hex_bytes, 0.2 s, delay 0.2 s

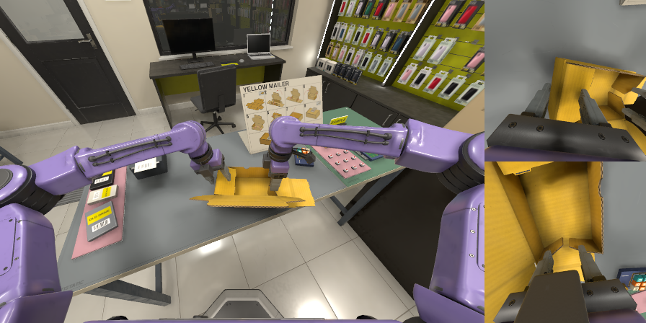R 111 457 351, -1 100 -1, 3 1 100, 51. L -81 462 366, 30 95 8, 96 -30 -1, 55. Base. Head 0 46. Camera 532, 0 72 70, 100 0 0

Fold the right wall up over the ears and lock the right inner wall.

80080080080080080075581D7B18DB8D4A4486E9E17FF8007FD800800
